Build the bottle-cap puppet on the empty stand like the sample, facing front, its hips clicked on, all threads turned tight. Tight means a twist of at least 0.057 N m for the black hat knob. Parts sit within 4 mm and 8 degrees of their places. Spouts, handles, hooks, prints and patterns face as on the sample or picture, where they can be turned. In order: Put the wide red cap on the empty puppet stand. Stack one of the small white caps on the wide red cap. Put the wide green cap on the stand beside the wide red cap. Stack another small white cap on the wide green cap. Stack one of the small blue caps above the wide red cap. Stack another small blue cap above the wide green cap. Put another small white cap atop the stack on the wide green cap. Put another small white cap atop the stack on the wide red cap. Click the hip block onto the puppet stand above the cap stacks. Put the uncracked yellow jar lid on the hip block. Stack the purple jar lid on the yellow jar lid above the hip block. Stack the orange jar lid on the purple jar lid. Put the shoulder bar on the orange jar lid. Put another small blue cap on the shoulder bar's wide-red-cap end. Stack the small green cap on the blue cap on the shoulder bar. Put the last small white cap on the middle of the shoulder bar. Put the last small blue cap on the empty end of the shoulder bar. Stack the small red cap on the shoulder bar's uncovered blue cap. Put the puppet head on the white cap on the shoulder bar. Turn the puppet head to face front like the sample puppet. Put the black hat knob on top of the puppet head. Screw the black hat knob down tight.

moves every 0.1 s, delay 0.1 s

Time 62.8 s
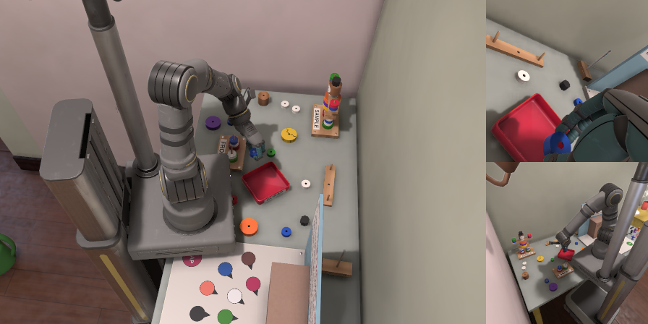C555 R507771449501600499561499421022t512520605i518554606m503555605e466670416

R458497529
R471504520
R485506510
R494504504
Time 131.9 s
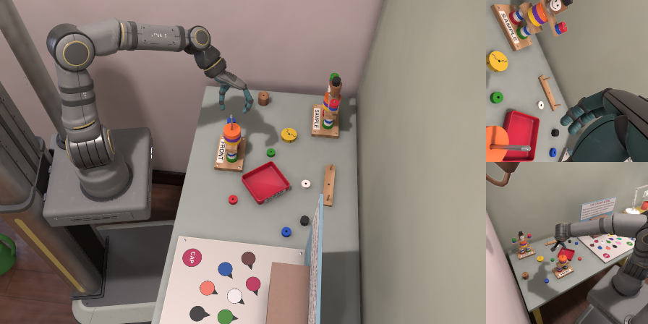C555 R497740463496592462599500488050t513507605i518569606m504569605e406672447

R562492474510501499500
R564498472510501498500t500503500
R565500472510502498500i500497500m500498500
R565500472510502498500t500500499i499500500m499500500
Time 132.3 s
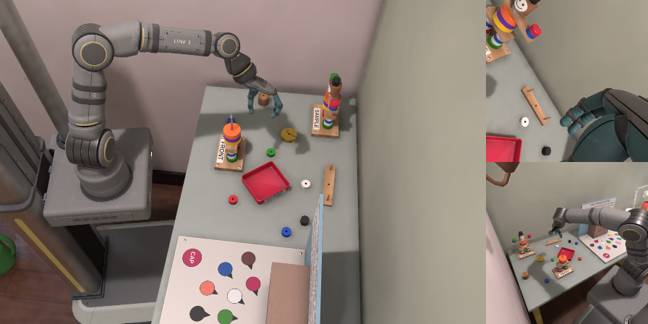C555 R515737456496596471599500486047t513509605i518568606m504568605e416675450

R565500472511501498500t500502500i500498500m500499500
R565501472511501498500t500501500i500501500m500501500
R565500472511501497500i500501500
R565501472511502497500
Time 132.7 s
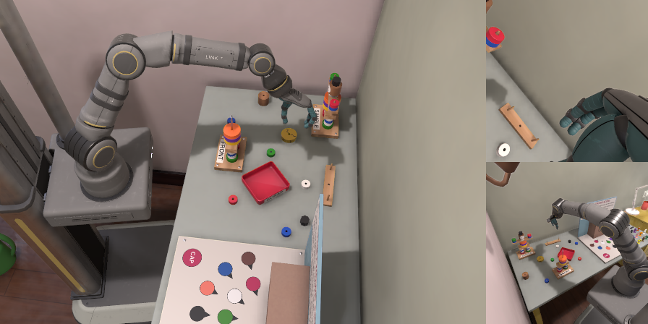C555 R540737446497599485599500484044t513511605i518567606m503568605e434682450

R564503473511501497500
R557514475510501498500
R548526479508501498500
R531541486
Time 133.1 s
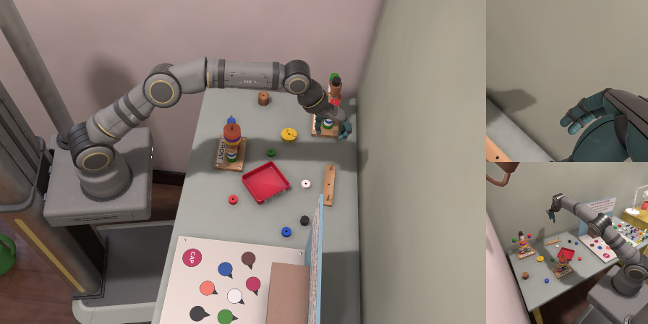C555 R561739437499600496598500482045t513511605i518568606m503568605e455696441

R516551493503500499500
R505555499
R501556500
R500556500
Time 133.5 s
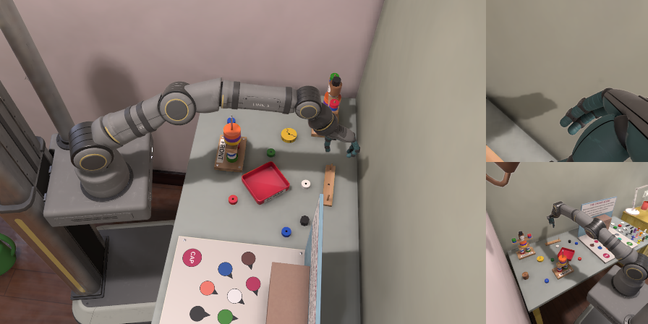C555 R567756435500600500598500482045t513511605i518568606m503568605e462707437

R500557500
R500556500
R500555500
R500547499
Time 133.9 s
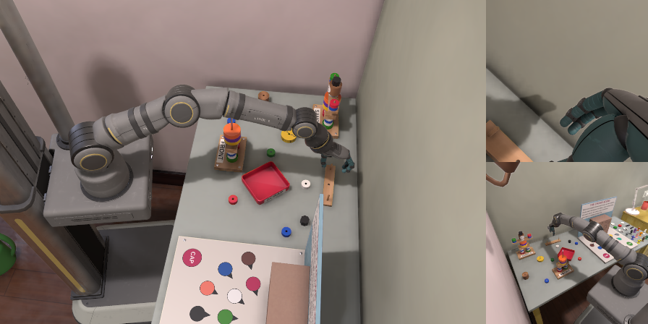C555 R567776435500600500598500482045t513511605i518568606m503568605e464712438

R500537499
R500521500
R500510500
hold
